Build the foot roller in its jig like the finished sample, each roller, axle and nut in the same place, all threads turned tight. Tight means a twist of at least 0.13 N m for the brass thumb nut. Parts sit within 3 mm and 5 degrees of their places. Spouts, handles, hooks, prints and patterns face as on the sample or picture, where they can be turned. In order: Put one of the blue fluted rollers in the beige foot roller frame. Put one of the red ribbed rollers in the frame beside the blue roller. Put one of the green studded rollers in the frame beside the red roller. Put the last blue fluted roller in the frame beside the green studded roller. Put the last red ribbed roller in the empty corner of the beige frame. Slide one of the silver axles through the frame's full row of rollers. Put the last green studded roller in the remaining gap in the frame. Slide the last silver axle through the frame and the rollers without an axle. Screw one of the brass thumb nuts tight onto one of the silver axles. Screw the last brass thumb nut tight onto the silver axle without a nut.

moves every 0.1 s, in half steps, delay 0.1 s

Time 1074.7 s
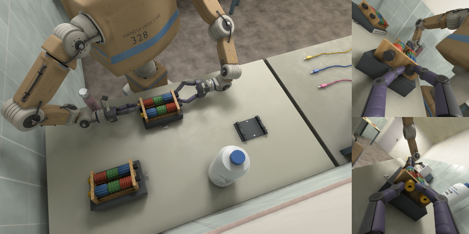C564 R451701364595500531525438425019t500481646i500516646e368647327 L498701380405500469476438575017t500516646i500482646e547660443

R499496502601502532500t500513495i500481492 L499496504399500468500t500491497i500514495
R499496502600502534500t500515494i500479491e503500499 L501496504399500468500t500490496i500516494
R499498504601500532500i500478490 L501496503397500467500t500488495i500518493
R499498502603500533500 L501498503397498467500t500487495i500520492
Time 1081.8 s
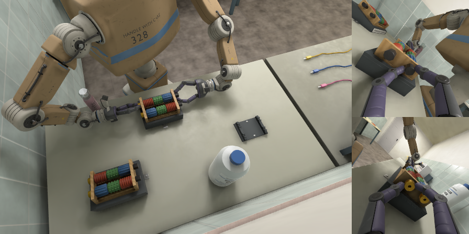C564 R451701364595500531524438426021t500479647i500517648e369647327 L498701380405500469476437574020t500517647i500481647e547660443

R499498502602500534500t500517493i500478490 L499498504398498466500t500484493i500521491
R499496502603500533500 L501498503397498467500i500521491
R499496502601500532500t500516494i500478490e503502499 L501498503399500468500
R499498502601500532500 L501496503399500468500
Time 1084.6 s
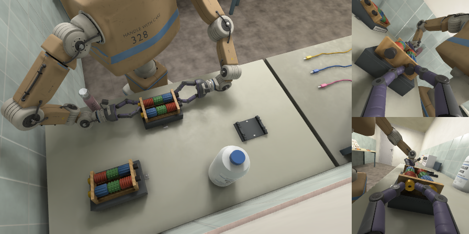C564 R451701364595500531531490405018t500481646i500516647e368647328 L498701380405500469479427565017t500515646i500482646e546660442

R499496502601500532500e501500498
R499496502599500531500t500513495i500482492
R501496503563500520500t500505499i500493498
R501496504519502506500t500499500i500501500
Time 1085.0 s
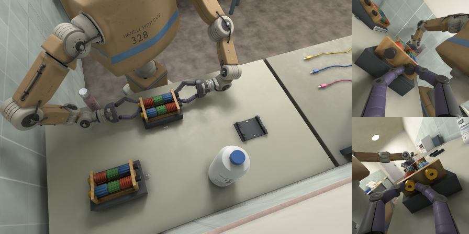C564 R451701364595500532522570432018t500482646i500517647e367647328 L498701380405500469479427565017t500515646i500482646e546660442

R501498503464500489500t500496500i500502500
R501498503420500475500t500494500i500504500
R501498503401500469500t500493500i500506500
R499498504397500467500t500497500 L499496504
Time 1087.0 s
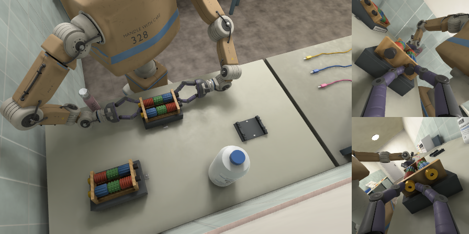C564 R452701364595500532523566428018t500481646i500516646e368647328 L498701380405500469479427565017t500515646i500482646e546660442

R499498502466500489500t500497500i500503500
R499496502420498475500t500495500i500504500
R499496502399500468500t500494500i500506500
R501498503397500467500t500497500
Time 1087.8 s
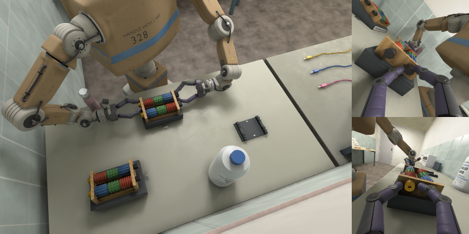C564 R451701364595501531530469410031t500476646i500524647e369647327 L498701380405500469479427565017t500515646i500482646e546660442

R501496503438500478500i500494500
Rt500500499i500495500
Ri500494500
Rt500505499i500495498
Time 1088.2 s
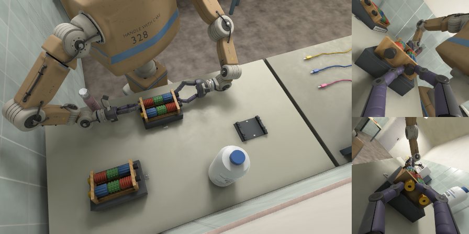C564 R451701364595500531521427435021t500478646i500517647e369648327 L498701380405500469479427565017t500515646i500482646e546660442

Rt500512497i500488495
Rt500517494i500480490
R499498504504500501500t500517494i500478490
R499498502538500512500i500478490
R499496502578500527500
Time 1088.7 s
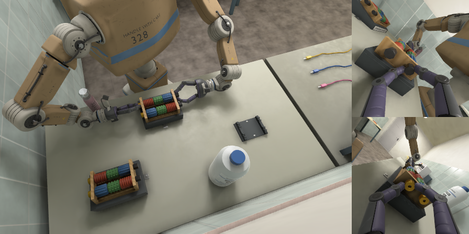C564 R451701364595500531523431431018t500481646i500516646e369648327 L498701380405500469479427565017t500515646i500482646e546660442

R499496504597500533500t500516494
R499498504601500532500
R499498502603500533500
R499496502605500533500e501498498
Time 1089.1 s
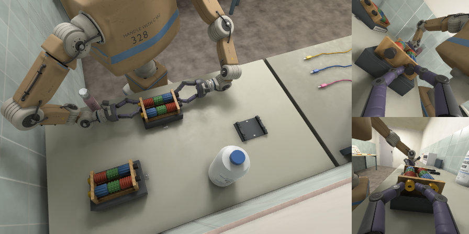C564 R451701364595500531531510406018t500481646i500516646e368647328 L498701380405500469479427565017t500515646i500482646e546660442

R499496502604502535500
R501496503597502533500t500513495i500482492
R499496504565500520500t500505499i500493498
R499496504518500504500t500499500i500501500
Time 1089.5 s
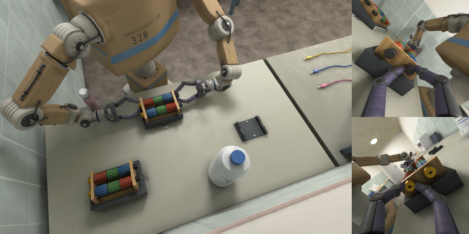C564 R451701364595501531522570432018t500481646i500516647e367647328 L498701380405500469479427565017t500515646i500482646e546660442

R501498503464500489500t500496500i500502500
R501498503420500475500t500494500i500504500
R501496503401500469500t500493500i500507500
R501496504395500467500t500497500i500507499
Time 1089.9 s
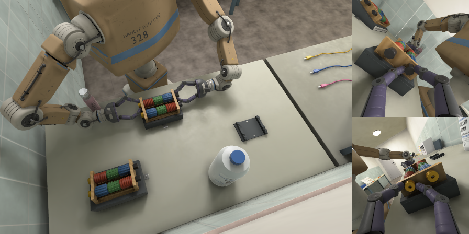C564 R452701364595500531528540413026t500477646i500520647e367647328 L498701380405500469479427565017t500515646i500482646e546660442

R499498504395500467500i500507500e511502493
R499498502397498467500t500505500i500497500
R501498503399498468500t500505500i500496500
R499498504403500469500t500505500
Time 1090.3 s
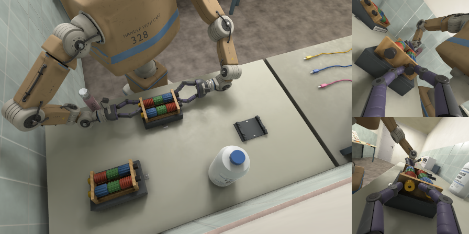C564 R452701364595501531529459414031t500477646i500524647e369647327 L498701380405500469479427565017t500515646i500482646e546660442

R499496504437500480500t500505500i500495500
R501496503483500495500t500505500i500495500
R501498503536500511500t500500499i500495500
R499498502578500525500t500499500i500495500
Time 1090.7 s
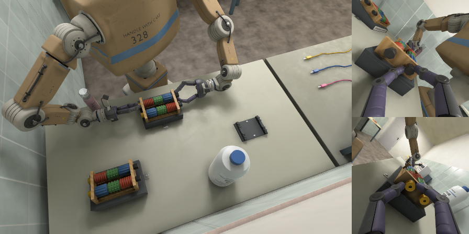C564 R451701364595501531524437427021t500481646i500519647e369648327 L498701380405500469479427565017t500515646i500482646e546660442

R499496502597500531500t500506498i500493498
R501496503601500532500t500514496i500486495
R501498504603500533500t500519493i500479490
R499498504601500532500
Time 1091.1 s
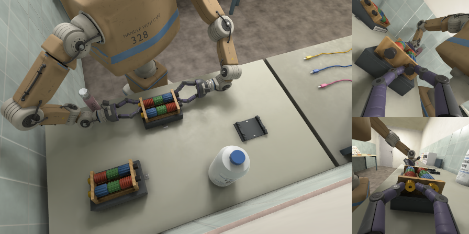C564 R452701364595500531531501405019t500482646i500517647e368647328 L498701380405500469479427565017t500515646i500482646e546660442

R499498502603500533500i500477490e503500499
R499498502599500533500t500513495i500481492
R499498502564500522500t500505499i500493498
R499496504521502507500t500499500i500501500
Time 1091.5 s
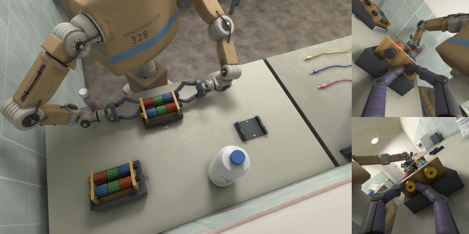C564 R452701364595500532522570432018t500483646i500517647e368647328 L498701380405500469479427565017t500515646i500482646e546660442

R499496504466500489500t500497500i500503500
R501498503420500475500t500495500i500504500
R501498503399500468500t500493500i500506500
R499498502397500467500t500495500i500505500
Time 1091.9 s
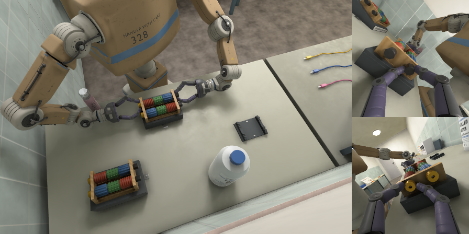C564 R452701364595501531528539412026t500478646i500521647e368647328 L498701380405500469479427565017t500515646i500482646e546660442

R499496502399498468500t500498500
R501496504395498467500t500506500i500495500e508502494
R501498504398500466500t500506500
R499498502401500467500t500506500
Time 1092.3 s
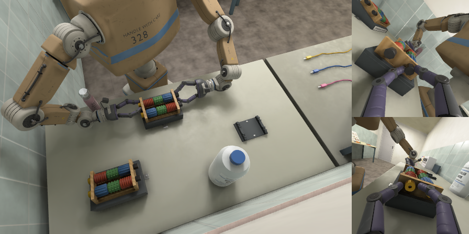C564 R451701364595500531528459413028t500478646i500523647e368647327 L498701380405500469479427565017t500515646i500482646e546660442

R499496502439500481500t500501500i500494500
R501496503477500493500i500494500
Ri500494499
Rt500505498i500496498
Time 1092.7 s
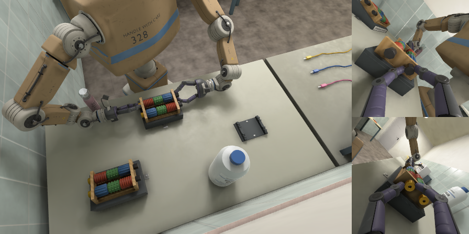C564 R452701364595500531521427435020t500480646i500517647e369648327 L498701380405500469479427565017t500515646i500482646e546660442

Rt500511496i500488495
Rt500516494i500480491
R499498502506500502500t500517494i500477490
R499498502538500512500
R499496502576500526500
R499496502597500533500
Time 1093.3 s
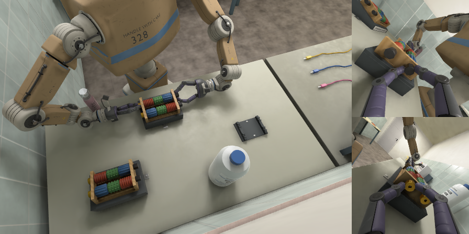C564 R452701364595500531524437426018t500482646i500516646e369648327 L498701380405500469479427565017t500515646i500482646e546660442

R499498502603500533500
R499498504603500533500e503502499
R499498504601500532500
R499496502605500533500
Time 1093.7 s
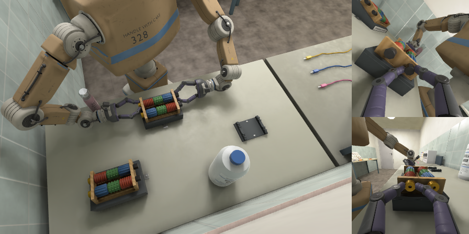C564 R452701364595500531531520407018t500482646i500516646e368648327 L498701380405500469479427565017t500515646i500482646e546660442

R499496502599500531500t500512495i500482492
R499498504562500522500t500505499i500493498
R499498504520500509500t500499500i500501500
R501496503466500489500t500497500i500503500
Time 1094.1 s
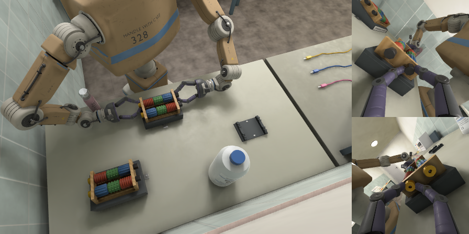C564 R452701364595500532522572434018t500482646i500517647e367647328 L498701380405500469479427565017t500515646i500482646e546660442

R501496503421500473500t500495500i500504500
R501498503400500466500t500493500i500506500
R501498503395500467500t500496500i500506500
R499496502399500468500i500506500e509500492
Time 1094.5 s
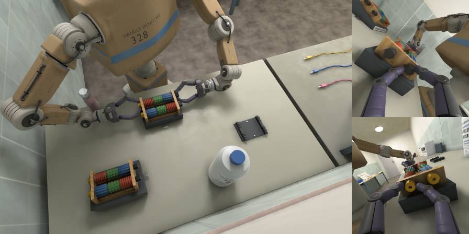C564 R452701364595500531530529409027t500477646i500521647e368648328 L498701380405500469479427565017t500515646i500482646e546660442

R499496502397500467500t500506500i500497500
R501498503395500467500
R501498504403500469500i500495500
R499498504437500480500t500501500i500495500
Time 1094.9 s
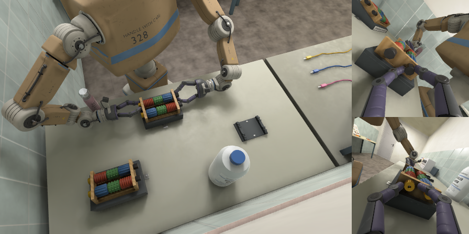C564 R452701364595500531525442423025t500479646i500521647e369648327 L498701380405500469479427565017t500515646i500482646e546660442

R501496503483498495500i500495500
R501496503534500511500t500499500i500495500
R499498502578500525500i500495500
R499498504599500531500t500504499i500497499
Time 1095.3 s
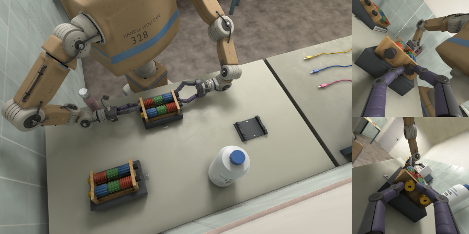C564 R452701364595500531526443422022t500478647i500517647e369648327 L498701380405500469479427565017t500515646i500482646e546660442

R501498504603500533500t500511496i500489495
R501498504601500532500t500516494i500480491
R499498502602500534500t500516494i500477490e503500499
R499498502602500534500i500477490
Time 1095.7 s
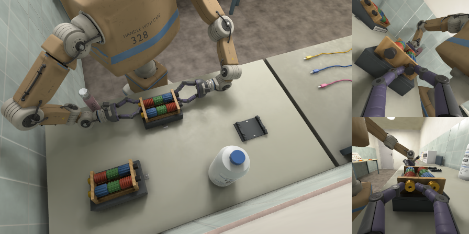C564 R452701364595500531531511406019t500481646i500517646e368648328 L498701380405500469479427565017t500515646i500482646e546660442

R499498502597500531500t500512496i500482493
R499498504565500520500t500504499i500493498
R499496504519500506500t500499500i500501500
R499496504464500489500t500497500i500503500
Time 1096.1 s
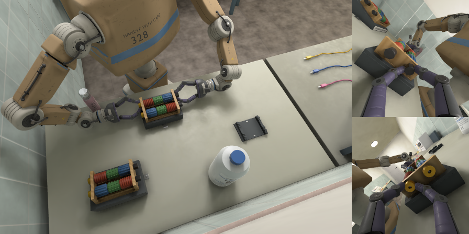C564 R452701364595500531522572434019t500481646i500517646e368648328 L498701380405500469479427565017t500515646i500482646e546660442

R499496504418500474500t500495500i500505500
R501498503399500468500t500494500i500506500
R501498503395500467500t500497500i500506500
R499498502397500467500i500503500
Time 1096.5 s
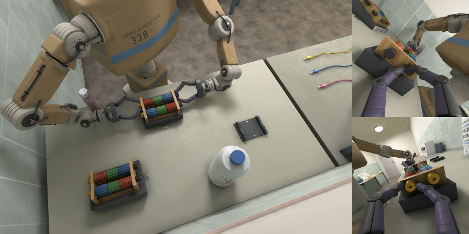C564 R452701364595500531530530409028t500476646i500521647e368647328 L498701380405500469479427565017t500515646i500482646e546660442

R499496502397500467500t500505500i500495500e508502494
R501496503399500468500i500495500
R501496503401498469500t500505500i500495500
R499498504435498480500t500501500i500495500
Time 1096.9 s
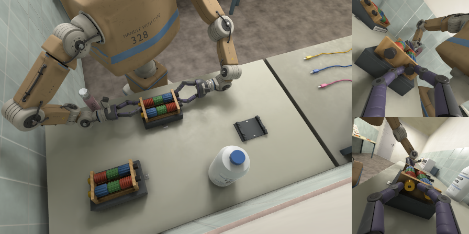C564 R452701364595501531525442423025t500479646i500520647e369647327 L498701380405500469479427565017t500515646i500482646e546660442

Rt500499500i500495500
Rt500499500i500495500
Rt500504499i500496499
Rt500510497i500488495
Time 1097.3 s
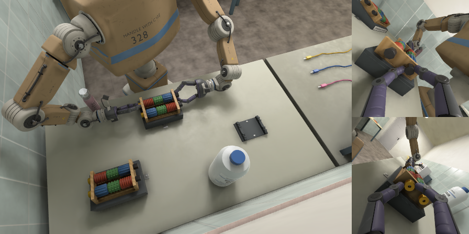C564 R452701364595500531522427435022t500478646i500517647e369648327 L498701380405500469479427565017t500515646i500482646e546660442

Rt500515495i500481491
R501498503504500501500t500516494i500478490
R499498502538500512500t500516494i500478490
R499498504578500525500
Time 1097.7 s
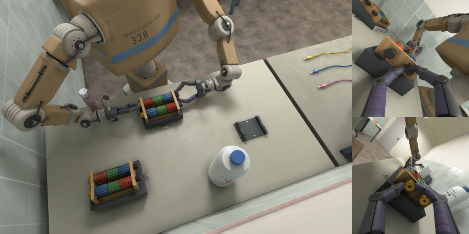C564 R452701364595500531523431431018t500481646i500516646e369648327 L498701380405500469479427565017t500515646i500482646e546660442

R499496504599500531500
R499496502603502533500
R499498502602502534500
R499498502603500533500e503500499
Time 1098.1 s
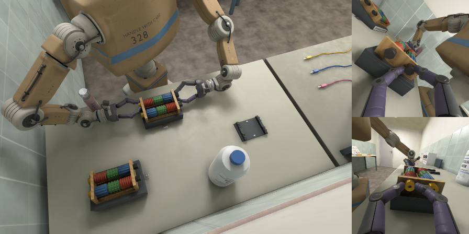C564 R452701364595500531531501405018t500481646i500516646e368648328 L498701380405500469479427565017t500515646i500482646e546660442

R499496502603500533500
R499496502597500531500t500512496i500482493
R499496504563500520500t500505499i500493498
R501496504521500507500t500499500i500501500
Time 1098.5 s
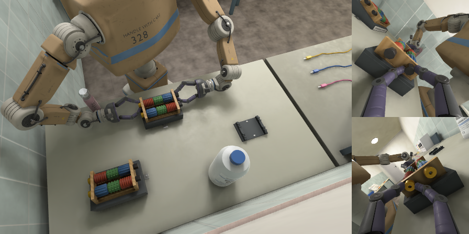C564 R452701364595500531522570432018t500481646i500516646e368648328 L498701380405500469479427565017t500515646i500482646e546660442

R501496503466500489500t500497500i500503500
R501496503420500475500t500495500i500504500
R501498503399500468500t500494500i500506500
R501498503397500467500t500497500i500507500
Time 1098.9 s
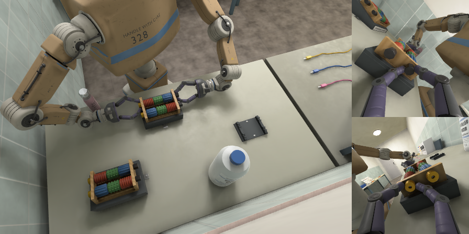C564 R452701364595500531529540413026t500477646i500520647e368647328 L498701380405500469479427565017t500515646i500482646e546660442

R499498502395500467500i500507500e508502494
R499496502397500467500t500505500i500497500
R501496503399498468500i500495500
R501498504405498470500t500505500i500495500
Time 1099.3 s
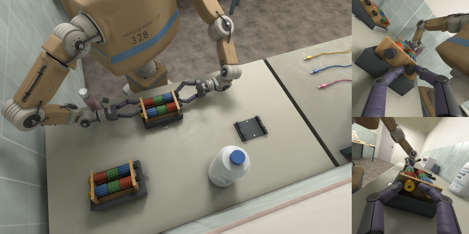C564 R452701364595501531528459413030t500477646i500524647e369648327 L498701380405500469479427565017t500515646i500482646e546660442

R499498504438500478500t500501500i500495500
R499498502483500495500i500495500
R501498503534500511500t500499500i500495500
R501496503578500525500i500495500
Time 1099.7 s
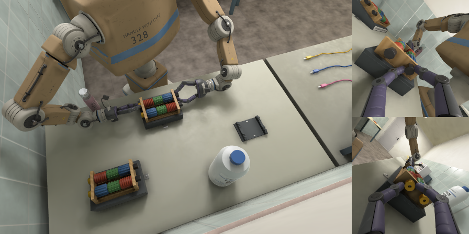C564 R452701364595500531523431431023t500479646i500518647e369648327 L498701380405500469479427565017t500515646i500482646e546660442

R501496504597500531500t500503499i500497499
R501498504602500534500t500510497i500489496e500500500
R501498504602500534500t500515495i500481492
R499498502603500533500t500516494i500478490
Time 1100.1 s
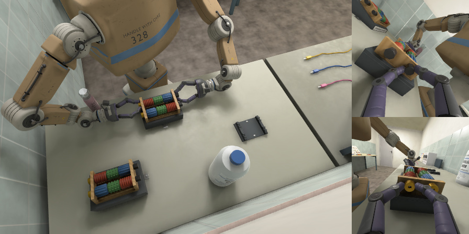C564 R452701364595500531531501405019t500480646i500516646e368647327 L498701380405500469479427565017t500515646i500482646e546660442

R499498502601500532500i500477489
R499498504597500531500t500512495i500481492
R499498504563500520500t500504499i500493498
R498498506518500508500t500498500i500501500
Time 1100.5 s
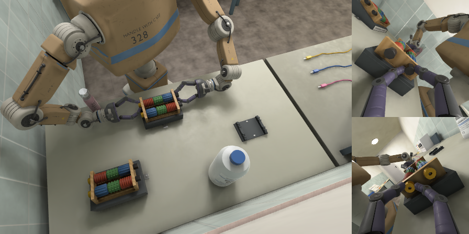C564 R452701364595500531523570432017t500482645i500516646e367647328 L498701380405500469479427565017t500515646i500482646e546660442

R498498506465500491500t500496500i500503500
R499498504420500475500t500495500i500505500e508502494
R501498503400500466500t500494500i500507500
R501498503397500467500t500497500
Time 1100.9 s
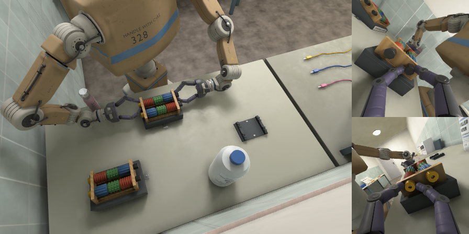C564 R452701364595500531530530409028t500476646i500521646e368648327 L498701380405500469479427565017t500515646i500482646e546660442

R499496502397500467500t500499500
R499496502397498467500t500504500i500496500
R501498503397498467500i500495500
R501498503403500469500t500504500
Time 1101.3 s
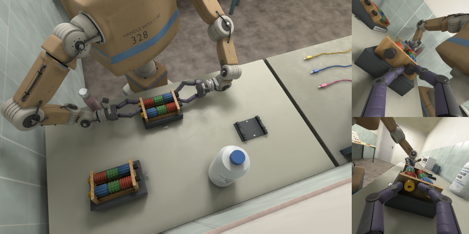C564 R452701364595501531527450418027t500477646i500521646e368647327 L498701380405500469479427565017t500515646i500482646e546660442

R501496504437500480500t500504500i500495500
Rt500499500i500495500
Rt500499500
Rt500501500i500499500
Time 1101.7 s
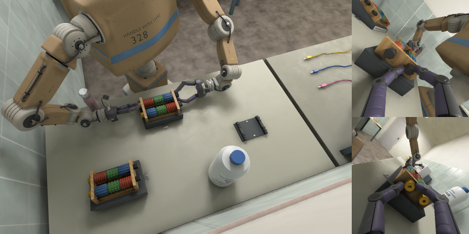C564 R452701364595501531522427435023t500478646i500518647e369647327 L498701380405500469479427565017t500515646i500482646e546660442

R501498503t500507498i500492497
Rt500513496i500484494
R501498503504500501500t500516494i500478490
R499498502538500512500e505502497
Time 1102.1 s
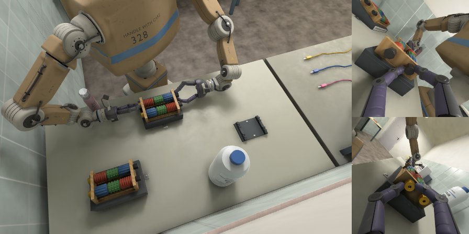C564 R452701364595501531522428434019t500480646i500516646e369647327 L498701380405500469479427565017t500515646i500482646e546660442

R499498502578500525500t500515494
R499498504597500531500i500479491
R499496504601500532500
R499496502603500533500
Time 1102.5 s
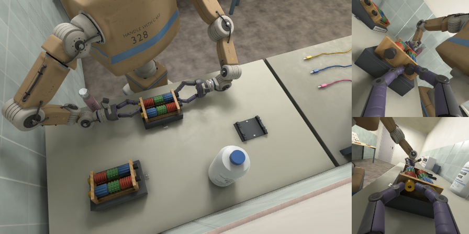C564 R452701364595500531531490406018t500481645i500516646e368648327 L498701380405500469479427565017t500515646i500482646e546660442

R499498502602500534500
R499498504604500535500
R499498504597502531500t500512496i500483493
R498500506564500522500t500504499i500493498e503502499
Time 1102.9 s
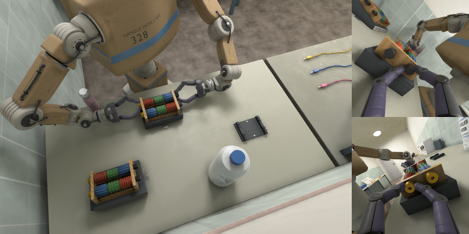C564 R452701364595500531526557422017t500482645i500515646e367647328 L498701380405500469479427565017t500515646i500482646e546660442

R498500506526500510500t500498500i500501500
R499498504487500496500t500496500i500503500
Rt500495500i500505500
hold
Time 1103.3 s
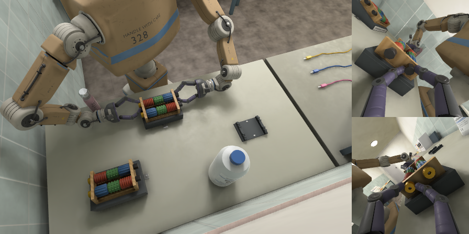C564 R452701364595500531523567430023t500479645i500518646e368647328 L498701380405500469479427565017t500515646i500482646e546660442

Rt500499500
Ri500503500
Rt500500501i500503500
R499500504t500499500
R498500506485500495500
R498498506450500484500
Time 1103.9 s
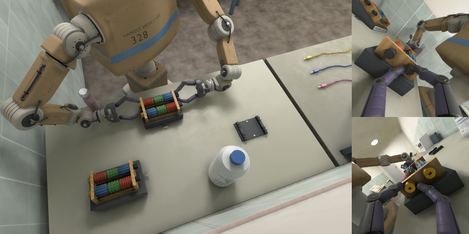C564 R452701364595500531523566428031t500476646i500523646e368648328 L498701380405500469479427565017t500515646i500482646e546660442

R501498504424500476500
R501498503416500473500
R499498502418500474500
R499498502414500473500
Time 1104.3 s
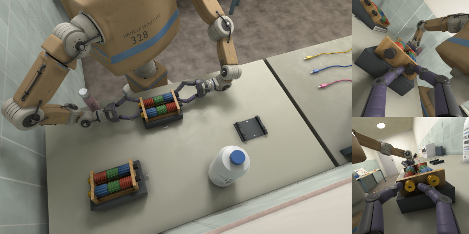C564 R452701364595500531531514406032t500475645i500524646e368648328 L498701380405500469479427565017t500515646i500482646e546660442

R501496503416500473500
R501496504418500474500
R499498504433500479500
R499498502464500489500t500500501
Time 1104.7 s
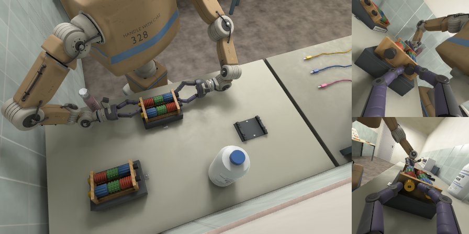C564 R452701364595500531527451417031t500475645i500524646e368648328 L498701380405500469479427565017t500515646i500482646e546660442

hold
hold
hold
Rt500506500i500496501 Lt500482492i500528486
Lt500472485i500541475
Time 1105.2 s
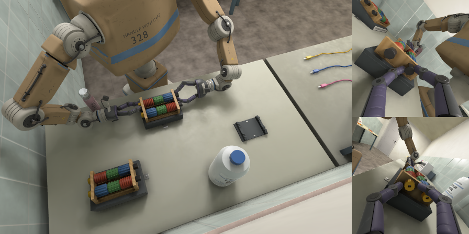C564 R452701364595500531525443422031t500475646i500524646e368648328 L498701380405500469479427565017t500515646i500482646e546660442

Rt500506499i500495500 Lt500468481i500546469
R501496504502500501500t500501500i500494500 Li500546468
R501496503513500504500i500494499
R499496502525500508500i500494500
